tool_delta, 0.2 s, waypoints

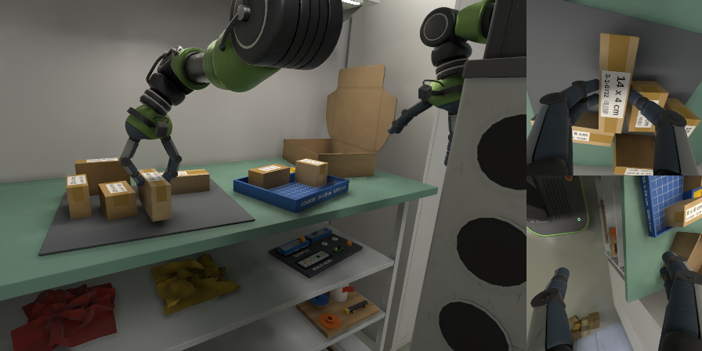R 362 98 681, -18 94 29, -49 -34 80, 126, tips 0 -75 146, 12 74 147, -12 74 147. L -232 188 629, 0 100 0, -85 0 -52, 35, tips 0 25 145, 12 -26 146, -12 -26 147. Base. Camera 277, 1 27 96, 100 -4 0

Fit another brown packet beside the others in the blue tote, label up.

R500500500i500500500m500500500 L499484450500500507485t500494498i500505499m500505499
